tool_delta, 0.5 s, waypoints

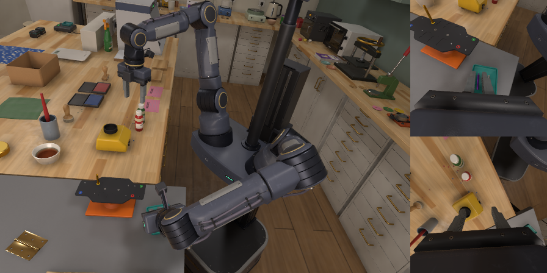R -197 488 873, 0 100 -1, 92 0 -40, 60. L -55 655 492, -32 67 67, 90 0 43, 14. Camera 702, 8 59 81, 99 -14 0

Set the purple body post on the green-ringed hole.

R500500500 L478501520500500500500
